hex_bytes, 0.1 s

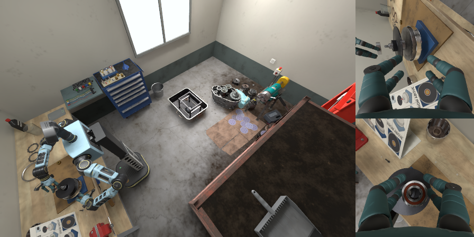R -1130 1222 95, -5 86 -50, -100 -1 8, 33, tips 19 -25 131, 19 25 131, -19 33 132, -19 -33 133. L -901 1305 44, -83 48 30, 46 88 -13, 48, tips 19 32 131, 19 -32 131, -19 -32 131, -19 32 131. Base. Camera 2365, -4 84 54, 100 5 0

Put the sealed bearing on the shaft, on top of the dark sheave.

7F07D87FA800800800B3E8008008008008008008007F27F980080080080080080080080080093F800800800800800800800800800800800800800800800
